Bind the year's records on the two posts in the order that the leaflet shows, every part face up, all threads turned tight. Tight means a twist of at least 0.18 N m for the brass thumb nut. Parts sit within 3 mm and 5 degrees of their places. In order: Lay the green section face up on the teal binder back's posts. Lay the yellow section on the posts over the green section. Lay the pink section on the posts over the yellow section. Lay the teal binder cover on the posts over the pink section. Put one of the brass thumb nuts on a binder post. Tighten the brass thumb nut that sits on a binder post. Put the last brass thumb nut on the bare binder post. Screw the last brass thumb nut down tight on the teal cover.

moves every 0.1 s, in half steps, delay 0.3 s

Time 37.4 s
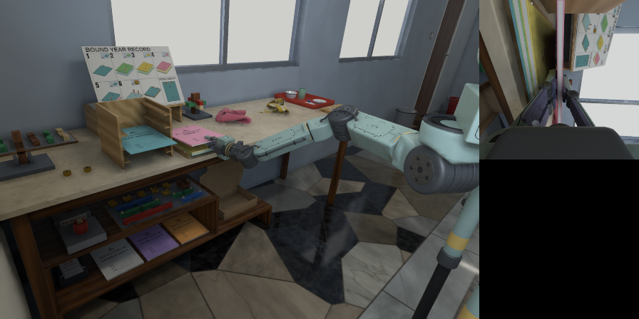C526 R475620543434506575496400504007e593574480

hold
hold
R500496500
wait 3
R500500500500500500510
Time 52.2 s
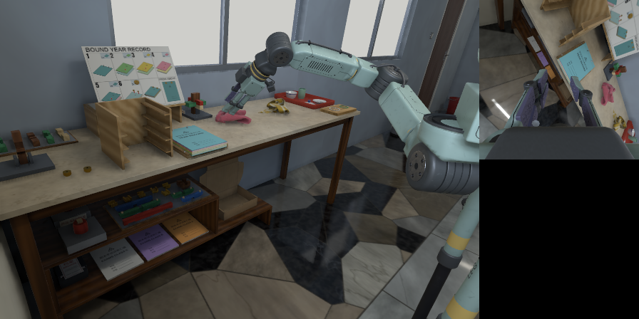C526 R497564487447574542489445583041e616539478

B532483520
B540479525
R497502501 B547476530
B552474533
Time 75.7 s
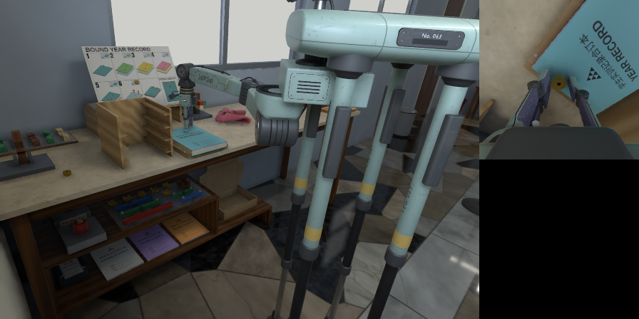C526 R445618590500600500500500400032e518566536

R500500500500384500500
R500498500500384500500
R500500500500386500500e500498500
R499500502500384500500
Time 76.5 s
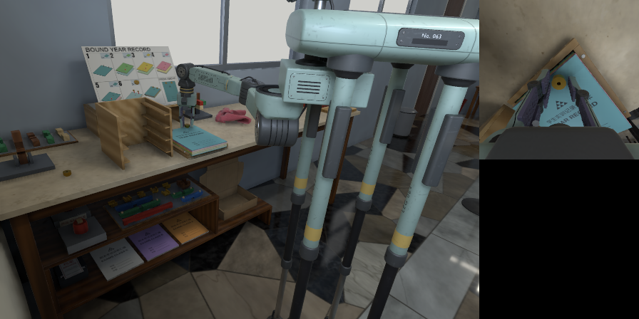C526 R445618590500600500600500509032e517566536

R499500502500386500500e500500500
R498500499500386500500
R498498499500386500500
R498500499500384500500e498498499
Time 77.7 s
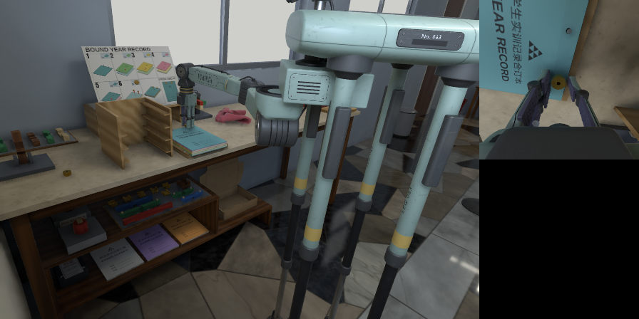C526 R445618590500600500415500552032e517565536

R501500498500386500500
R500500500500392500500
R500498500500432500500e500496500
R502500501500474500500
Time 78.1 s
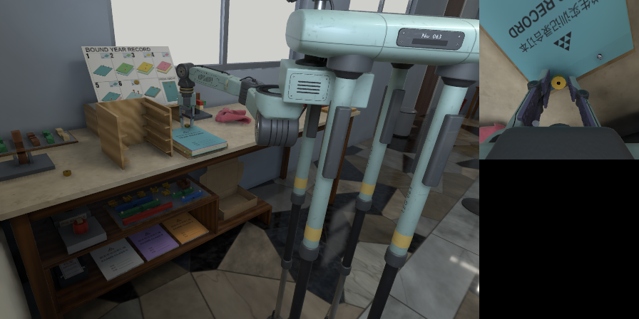C526 R445618590499600500404500472032e517565536

R500500500
R500502500500500500480
hold
hold
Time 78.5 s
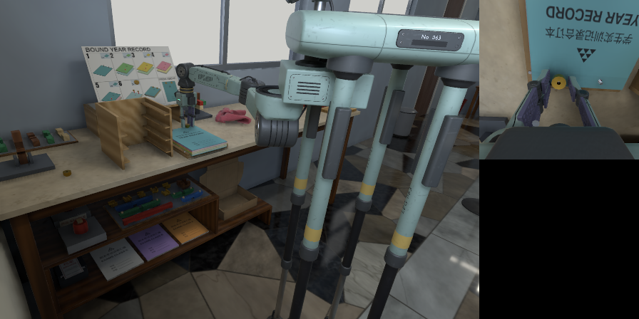C526 R445618590500600500431500428032e517565536

hold
hold
hold
R500500500500508500500
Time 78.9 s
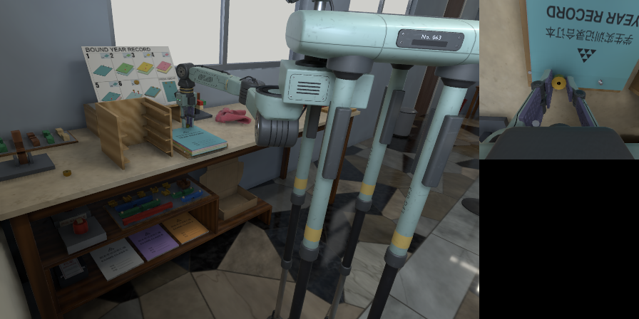C526 R445618590500600500431500428024e517565536

R500500500500546500500
R500500500500588500500e500496500
R500500500500612500500
R500500500500614500500
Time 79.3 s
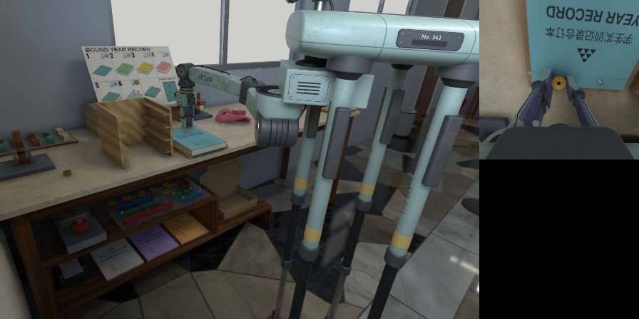C526 R445618590500600500429500429023e517565536

R500500500500616500500
R500500500500614500500e500500500
R500500500500616500500
R500500500500616500500e500494500
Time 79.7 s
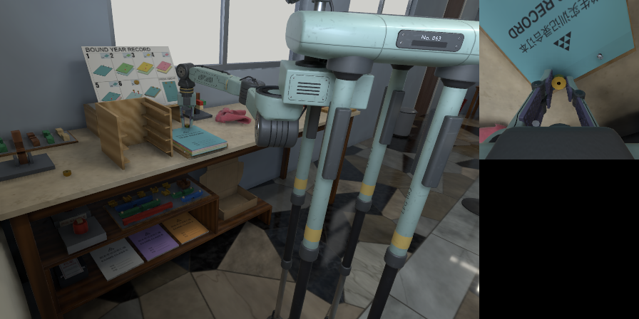C526 R445618590500600500400500493023e517565536

R500500500500614500500
R500500500500614500500
R500500500500618500500e500500500
R500500500500614500500
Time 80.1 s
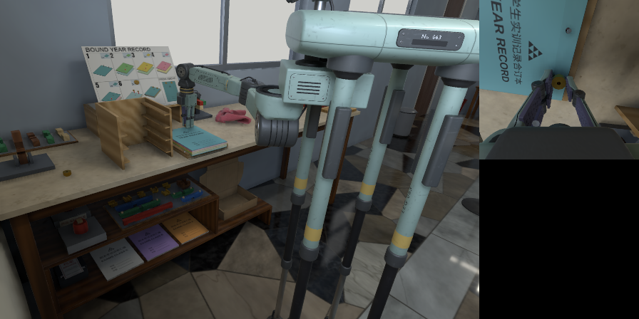C526 R445618590500600500421500562023e517565536

R500500500500614500500e500498500
R500500500499618502500
R500500500499616502500e499498502
R500500500500616500500
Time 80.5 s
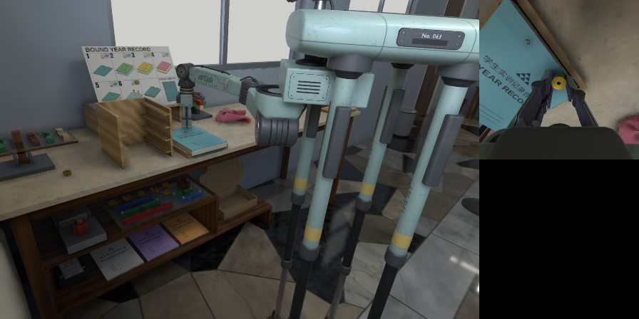C526 R445618590500600500501500600023e517565536

R500500500500616500500
R500500500500616500500e500500500
R500500500500616500500
R500500500500616500500e500498500
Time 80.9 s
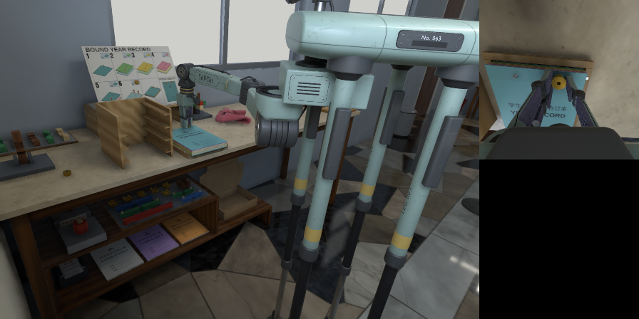C526 R445618590500600500576500565023e518566536

R500500500500616500500
R500500500500614500500e500498500
R500500500500616500500
R500500500500614500500e502498501
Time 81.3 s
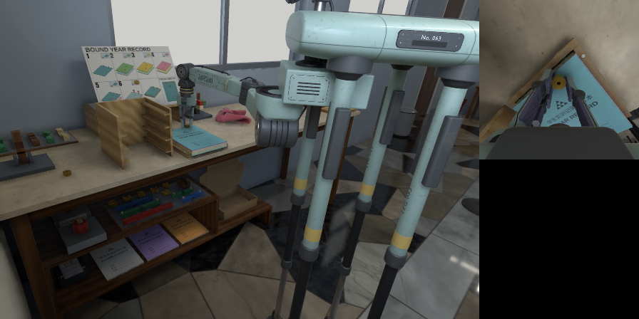C526 R445618590500600500599500488023e518566536

R500500500500614500500
R500500500500616500500e502498501
R500500500500616500500
R500500500500608500500
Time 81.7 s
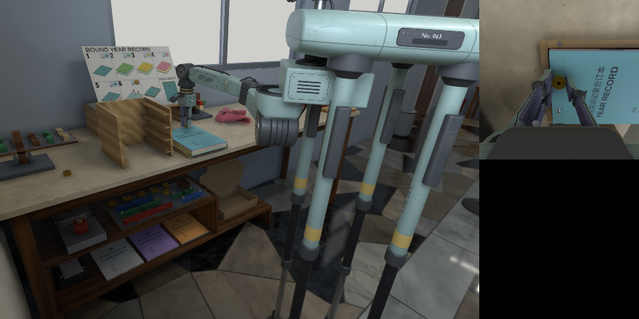C526 R445618590500600500558500419023e517566536

R500500500500568500500e502498501
hold
hold
R500500500500500500500
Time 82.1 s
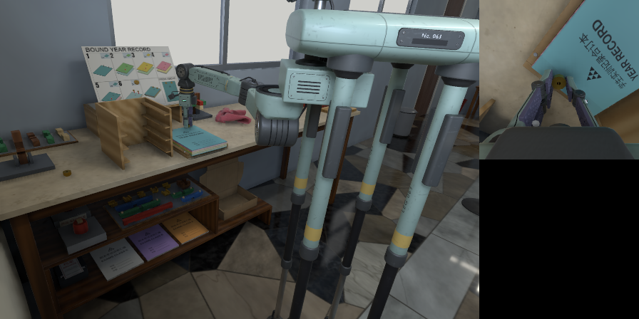C526 R445618590500600500490500401023e517566536

R500500500500500500510
R500500500500500500509
hold
hold
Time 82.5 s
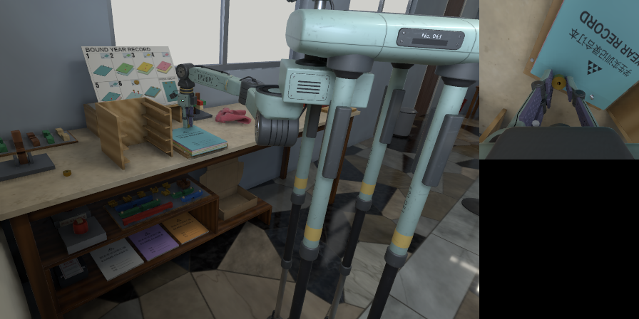C526 R445618590500600500469500405023e517565536

R500500500500492500500
R500500500500454500500
R500500500500412500500
R500500500500388500500e500498500
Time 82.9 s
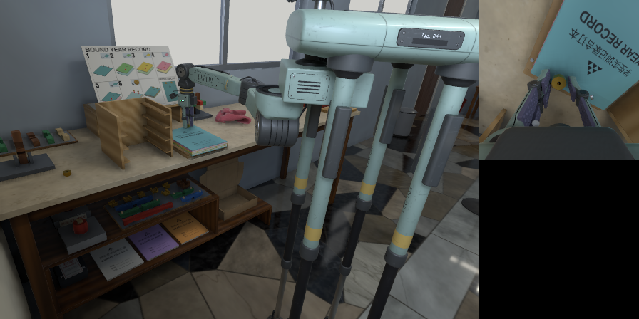C526 R445618590500600500470500405032e517565536

R500500500500386500500
R502500501500384500500
R502500501500384500500e502498501
R500500500500386500500
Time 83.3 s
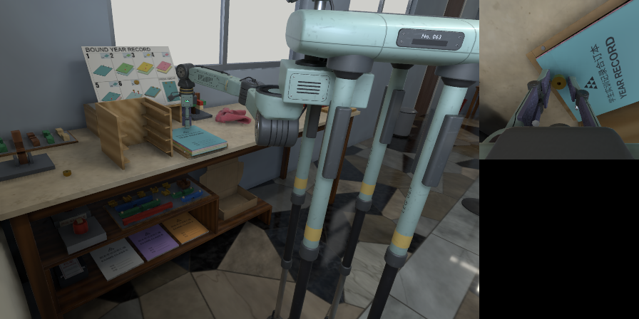C526 R445619590500600500531500405032e517566536

R500498500500386500500
R500502500500384500500e500498500
R499500502500384500500
R499498502500384500500
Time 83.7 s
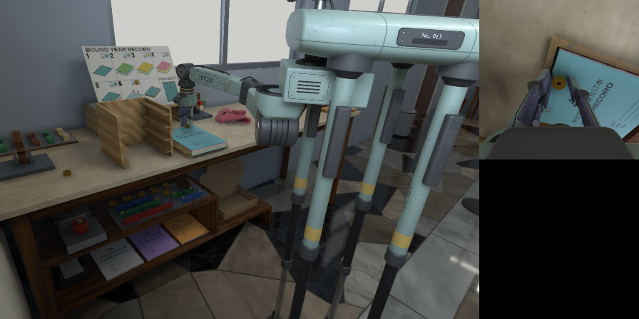C526 R445618590500600500591500459032e518566536

R500498500500382500500e500498500
R500502500500384500500
R500500500500384500500
R500500500500384500500e497498501
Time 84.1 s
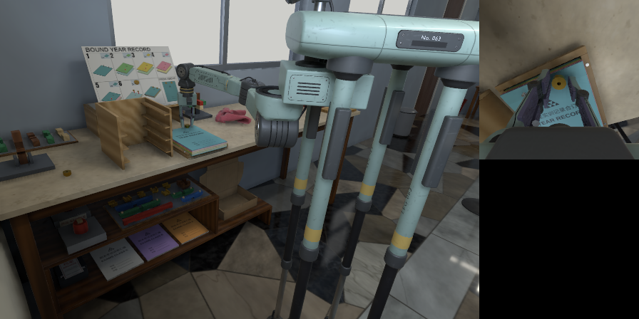C526 R445618590500600500592500540032e517566536

R499500502500386500500
R499500502500384500500
R498502499500384500500e501498498
R498500499500384500500
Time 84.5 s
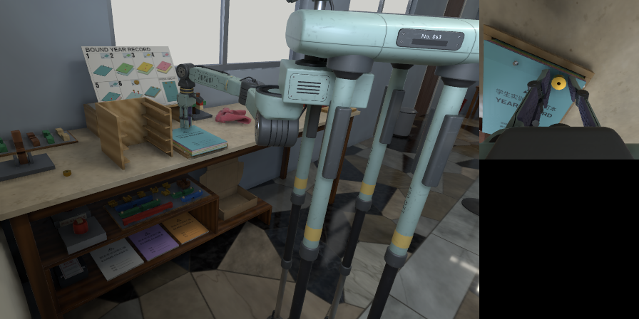C526 R445618590500600500533500594032e517566536

R500498500500384500500
R500498500500384500500e502498501
R500500500502384501500
R501500498502386501500
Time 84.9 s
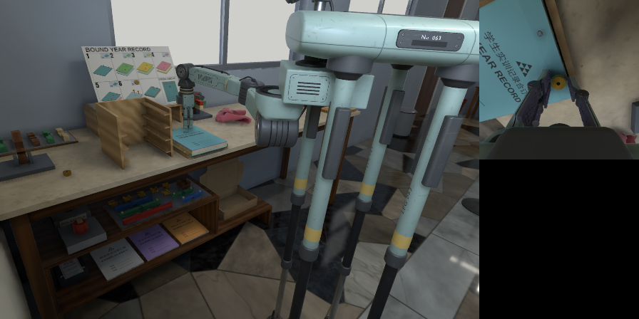C526 R445619590500600500462500592032e517565536

R501500498500386500500e500496500
R498500499500384500500
R500498500500386500500
R501498498500386500500e501498503
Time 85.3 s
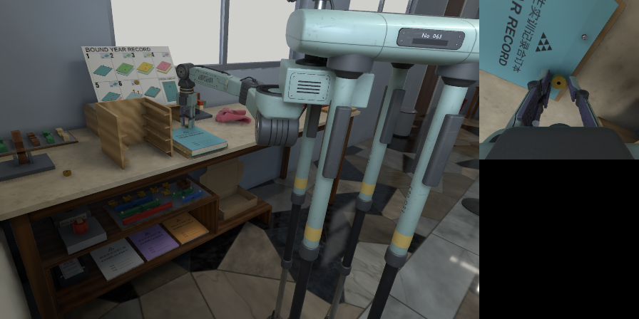C526 R445618590500600500403500523032e517566536

R500500500500394500500
R500500500500432500500
R500504500500472500500
R500500500
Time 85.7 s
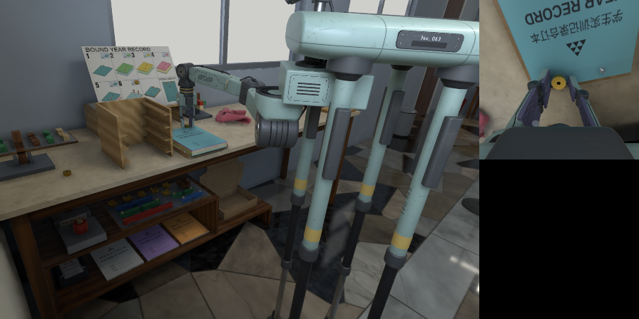C526 R445618590500600500417500445032e517565536

R500500500500500500480
hold
R500500500
hold
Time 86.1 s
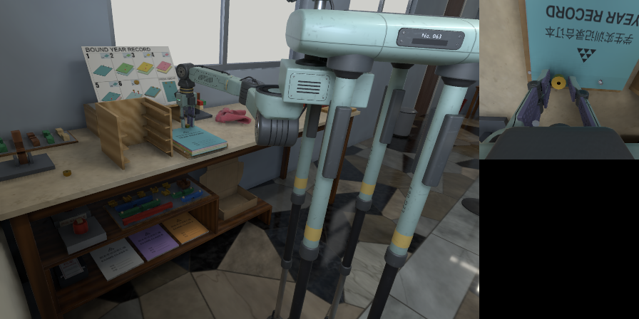C526 R445618590500600500430500428032e518566536

hold
hold
R500500500500508500500
R500500500500546500500
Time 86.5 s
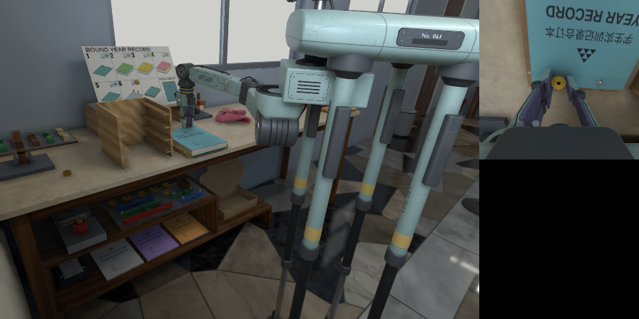C526 R445618590500600500430500428024e517566536

R500500500500588500500e500496500
R500500500500612500500
R500500500500616500500
R500500500500616500500e497498501
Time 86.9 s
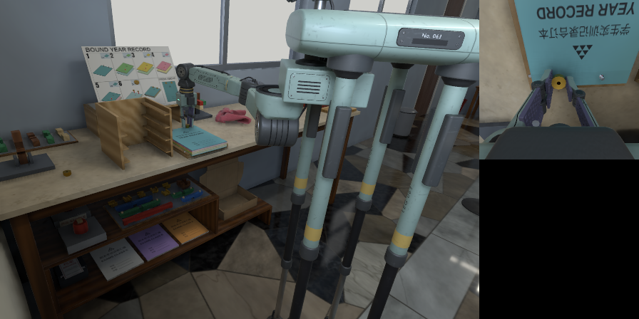C526 R445618590500600500417500444023e517566536

R500500500500616500500
R500500500500616500500
R500500500500616500500e500498500
R500500500500614500500
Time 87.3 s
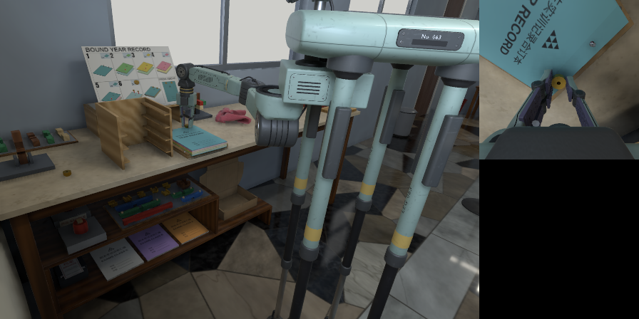C526 R445618590500600500401500513023e517566536

R500500500499618502500
R500500500499616502500e502498501
R500500500500614500500
R500500500498614499500
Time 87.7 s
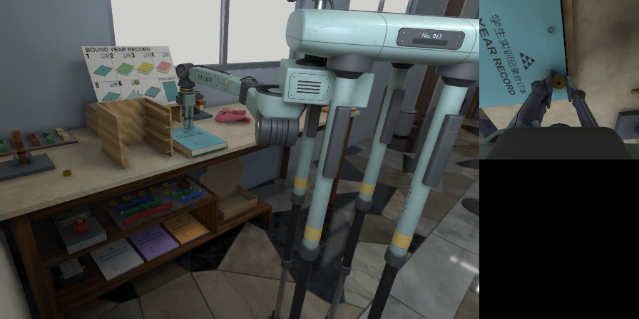C526 R445618590500600500453500588023e517565536

R500500500500614500500e503500499
R500500500500616500500
R500500500500616500500e502498501
R500500500500616500500
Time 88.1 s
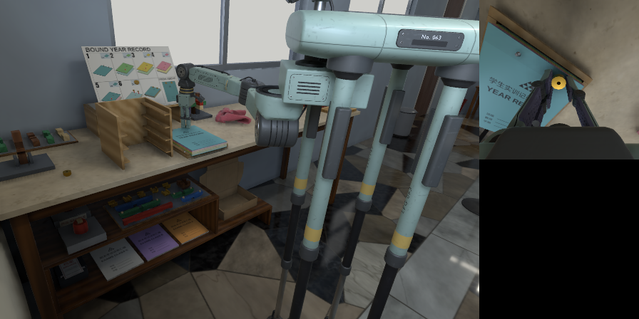C526 R445618590500600500523500597023e517566536

R500500500500618500500e503498499
R500500500500614500500
R500500500500616500500
R500500500500616500500e502500501
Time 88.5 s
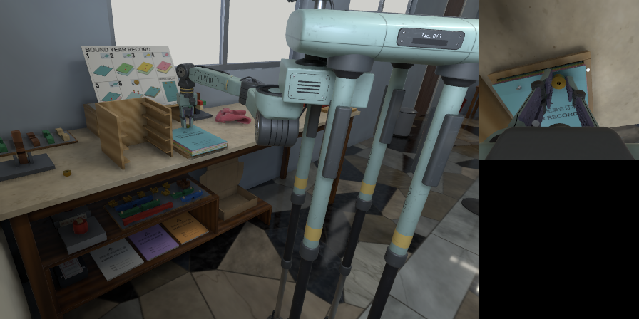C526 R445618590500600500588500548023e517566536

R500500500500616500500
R500500500500618500500e502496501
R500500500500616500500
R500500500500614500500
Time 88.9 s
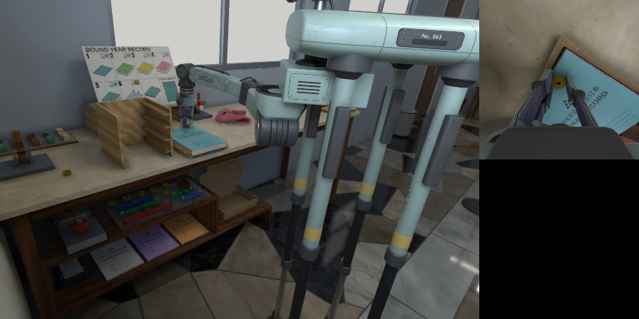C526 R445619590500600500591500458023e517566536

R500500500500616500500e500498500
R500500500500618500500
R500500500500610500500
R500500500500570500500
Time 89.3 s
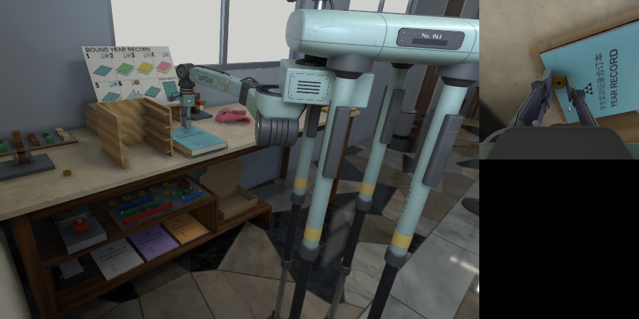C526 R445619590500600500540500408023e518566536

hold
hold
hold
R500500500500500500510
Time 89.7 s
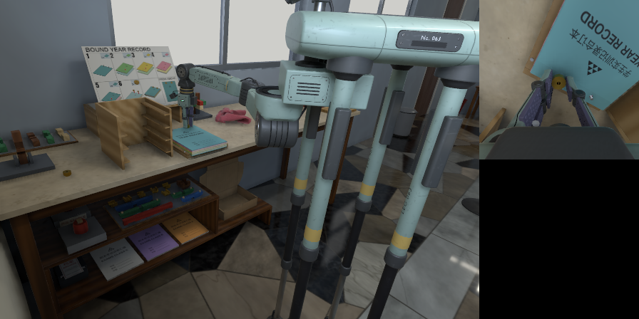C526 R445619590499600500470500404023e518566536

R500500500500500500509
hold
hold
R500500500500476500500e500496500
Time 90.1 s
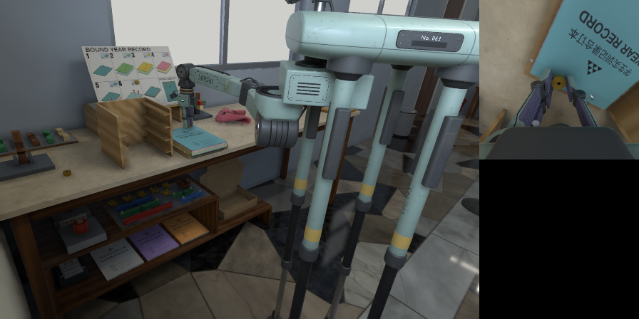C526 R445619590499600500469500405027e518566536

R500500500500434500500
R502500501500404500500e499496502
R500502500500396500500
R500500500500392500500
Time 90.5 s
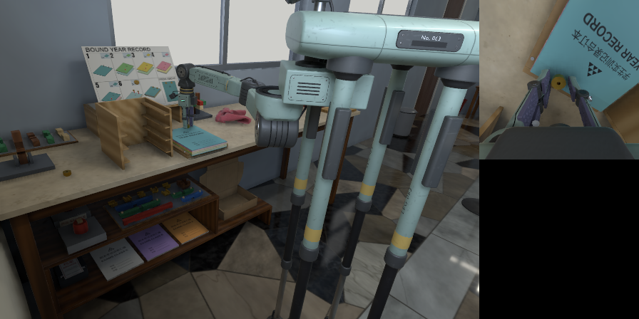C526 R445619590499600500481500402032e518566536

R500502500500390500500e500498500
R502500501500392500500
R502498501500390500500
R500500500500390500500e500498500
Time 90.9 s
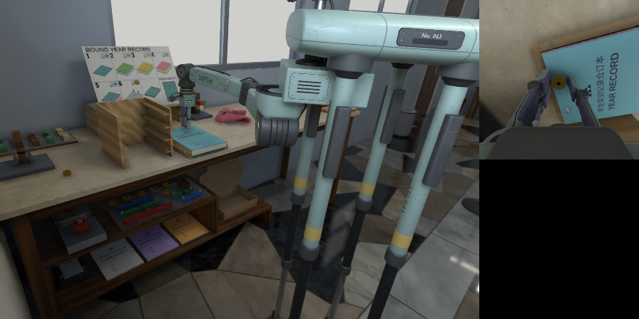C526 R445619590500600500554500416032e518566536

R499500502500390500500
R499500502502392501500
R500500500500390500500e500498500
R500500500500390500500
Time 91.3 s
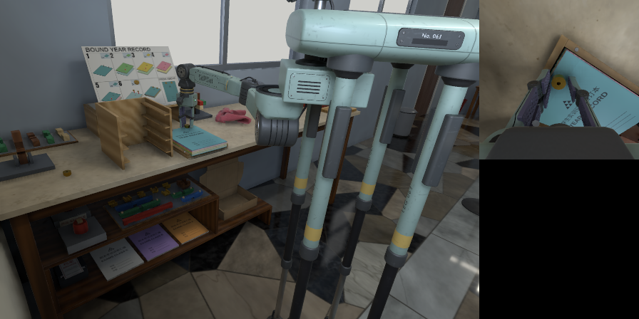C526 R445619590500600500598500478032e518566536

R499498502500392500500
R500502500500392500500e500500500
R498502499500392500500
R500500500500390500500
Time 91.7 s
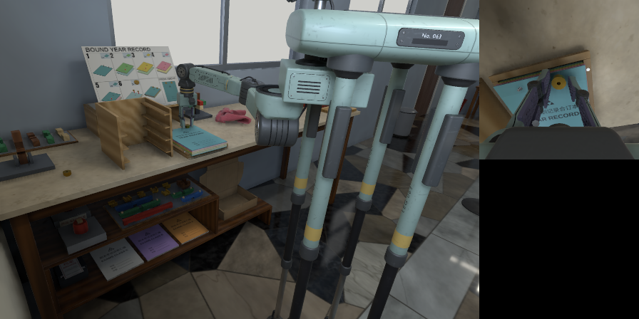C526 R445619590500600500584500554032e517565536

R500500500500392500500e500498500
R498500499500392500500
R497498501502390501500
R500500500500392500500e500498500
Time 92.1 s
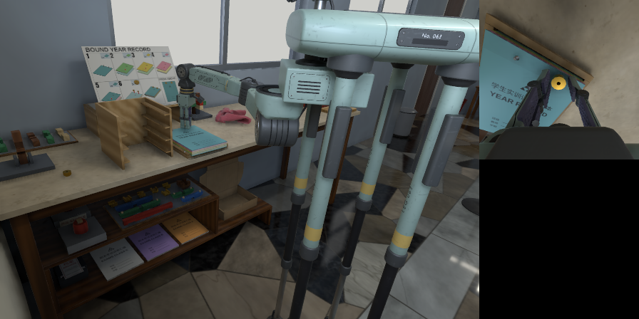C526 R445619590500600500522500598032e517566536

R500500500500392500500
R500500500500392500500
R498500499500392500500e498498499
R498500499500390500500
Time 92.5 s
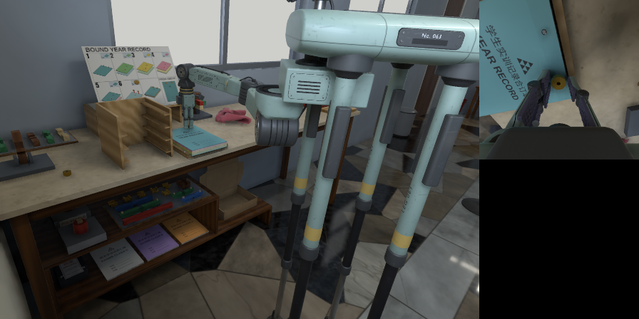C526 R445619590500600500446500584032e517566536

R500500500500392500500
R501500498500412500500e504498500
R500500500500456500500
hold
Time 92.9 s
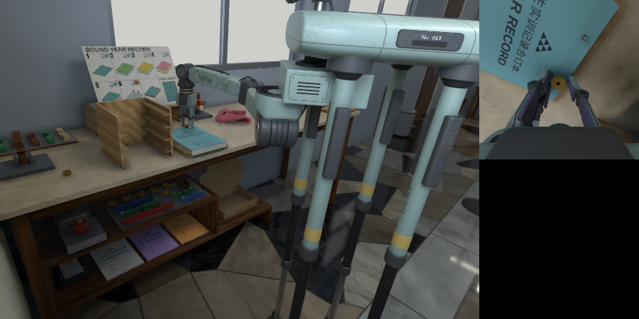C526 R445619590500600500402500522032e517566536

R500500500
R500500500500500500480
hold
hold
hold
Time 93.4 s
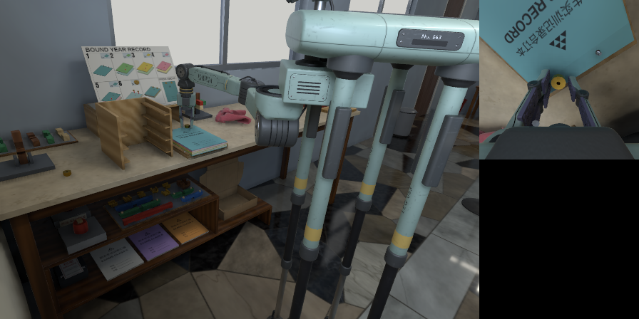C526 R445619590500600500400500492032e517565536

hold
hold
hold
hold
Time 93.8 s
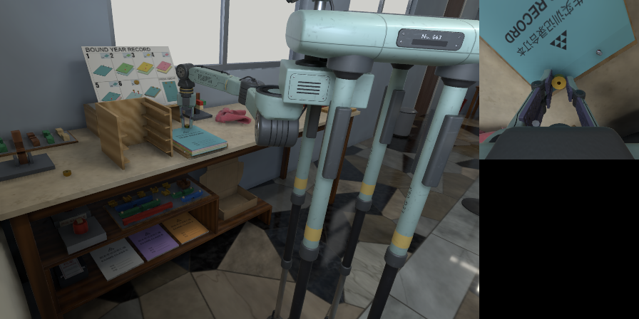C526 R445619590500600500400500492024e517565536

R500500500500524500500
R500500500500564500500
R500500500500594500500e503500499
R500500500500604500500
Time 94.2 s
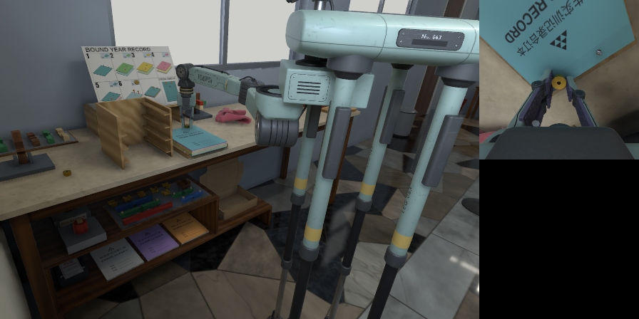C526 R445619590500600500400500492023e517565536

R500500500500606500500
R500500500500606500500e502498501
R500500500500606500500
R500500500500606500500
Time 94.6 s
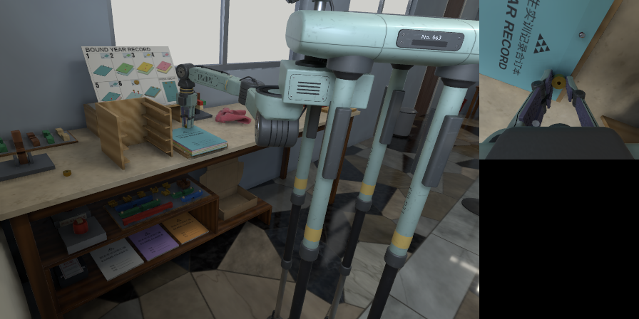C526 R445619590500600500412500548023e517566536

R500502500500606500500e500496500
R500502500500608500500
R499502502500608500500
R499502502500606500500
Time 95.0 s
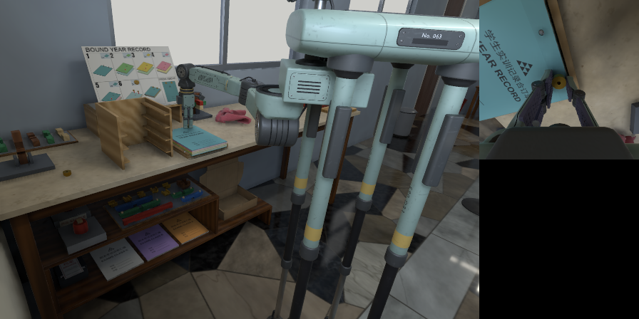C526 R445619590500600500460500592023e517566536

R500502500500608500500e502502501
R500502500500608500500
R502502501500606500500e502496501
R502502501500606500500
